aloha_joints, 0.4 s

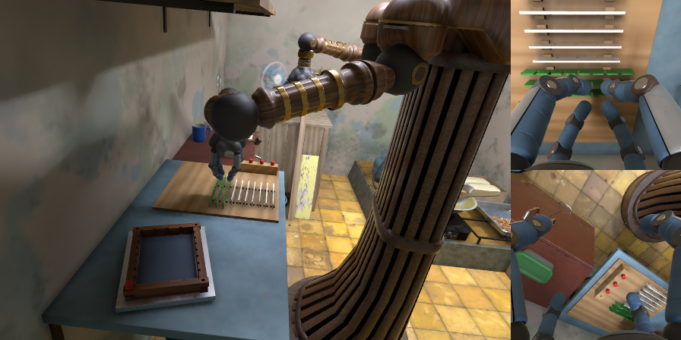R joints 97 83 -86 146 90 -98 -42, 372 -413 297, 0 0 -100, 0 100 0, 157, tips 0 -89 179, 89 0 179, 0 88 179, -88 0 179. L joints 40 77 -104 115 72 -83 42, 569 98 119, 0 0 -100, -81 59 0, 27, tips 0 23 179, 23 0 178, 0 -23 179, -24 1 179. Torso joints 456. Base. Camera 262 1150 665, 17 -89 -43, -97 -22 8
[0.698, 1.346, -1.813, 2.005, 1.260, -1.455, 0.727, 0.14, 0.000, 0.023, 0.179, 0.023, 0.000, 0.178, 0.000, -0.023, 0.179, -0.024, 0.001, 0.179, 1.701, 1.449, -1.495, 2.541, 1.563, -1.714, -0.735, 0.81, 0.000, -0.089, 0.179, 0.089, 0.000, 0.179, 0.000, 0.088, 0.179, -0.088, 0.000, 0.179, 0.456, 0.000, 0.000, 0.000]

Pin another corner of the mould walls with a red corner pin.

[0.446, 1.307, -1.760, 1.916, 1.253, -1.484, 0.882, 0.14, 0.000, 0.024, 0.179, 0.023, 0.000, 0.178, 0.000, -0.024, 0.179, -0.024, 0.001, 0.179, 1.701, 1.449, -1.494, 2.543, 1.564, -1.713, -0.735, 0.81, 0.000, -0.089, 0.180, 0.089, 0.000, 0.179, 0.000, 0.088, 0.179, -0.088, 0.000, 0.179, 0.456, 0.000, 0.000, 0.000]
